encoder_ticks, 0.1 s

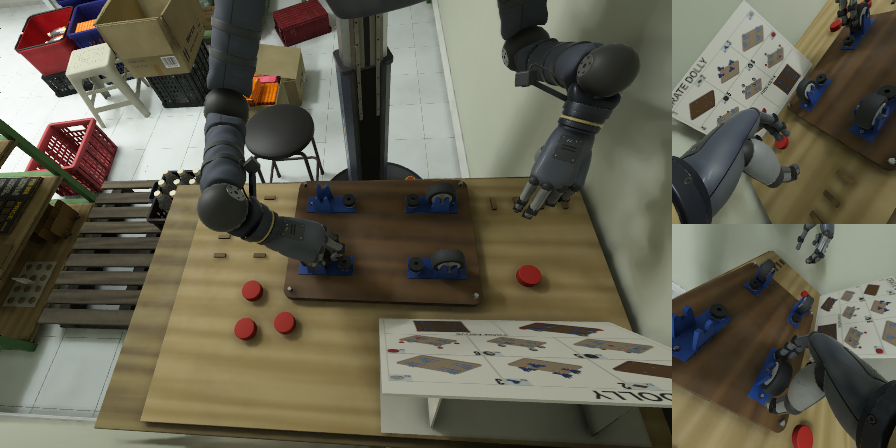R joints 17 29 -1 89 64 -93 -66, 490 -285 944, -2 1 -100, 30 95 0, 71, tips 14 3 124, 24 89 125, 6 89 125, -10 41 57, -22 41 51. L joints 20 12 -13 105 33 -87 -21, 526 129 993, 0 0 -100, -73 69 0, 46, tips 16 -16 124, 24 -77 126, 6 -78 126, -10 -40 66, -21 -39 60. Torso joints 842. Camera 801 -253 1548, -51 4 -86, 25 96 -11
2241,2373,2037,3062,2776,989,1303,71,14,3,124,24,89,125,6,89,125,-10,41,57,-22,41,51,2271,2188,1903,3247,2429,1058,1804,46,16,-16,124,24,-77,126,6,-78,126,-10,-40,66,-21,-39,60,842

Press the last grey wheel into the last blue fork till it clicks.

2213,2378,2077,3138,2777,961,1361,84,15,-2,125,24,96,126,6,96,125,-10,41,62,-21,40,55,2269,2189,1903,3250,2429,1058,1805,46,16,-16,124,25,-78,125,6,-78,126,-10,-41,66,-21,-39,60,842
